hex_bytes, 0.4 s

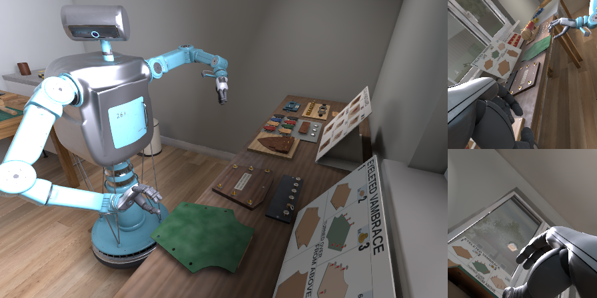R -205 521 569, 89 16 -43, 14 -99 -7, 41, tips 15 18 124, 21 74 126, 4 75 125. L -7 397 1160, 3 99 -15, -22 15 96, 13, tips 18 -27 106, 18 -67 108, 6 -44 74. Base. Camera 569, 1 49 87, 100 -1 0

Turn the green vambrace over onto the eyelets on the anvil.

7EF6EBA3F6328067F7C0980083C8008007C58018007B9801800800800800800800DDE800800800800800800800800800800800800
